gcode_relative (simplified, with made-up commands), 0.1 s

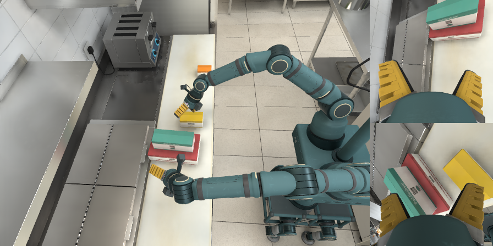R 751 -175 164, 46 26 -85, -52 -69 -50, 87. L 780 201 273, 45 -56 -69, -82 6 -57, 87. Camera 610 573 1148, 11 -57 -81, -99 -8 -8

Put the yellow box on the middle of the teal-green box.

T1 G91 G1 X-3.4 Y-5.6 Z-1.6 A-2.7 B-0.6 C2.1 S87.2
T2 G91 G1 X0.0 Y-0.2 Z0.0
